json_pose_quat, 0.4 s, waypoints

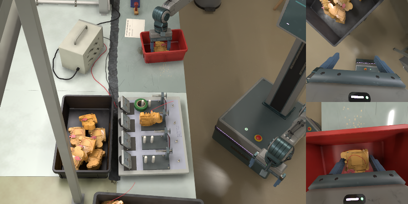R 475 -559 771, 15 21 -97, 81 -59 0, 75. L 724 239 847, 0 0 -100, 0 -100 0, 110. Camera 1577 324 2240, -46 -37 -81, -69 72 6
{"right": {"position": [0.475, -0.559, 0.771], "rotation": [0.060, -0.884, -0.449, -0.115], "gripper": 0.075}, "left": {"position": [0.724, 0.239, 0.847], "rotation": [0.001, -1.000, 0.000, 0.001], "gripper": 0.110}}

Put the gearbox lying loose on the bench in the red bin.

{"right": {"position": [0.475, -0.560, 0.835]}}
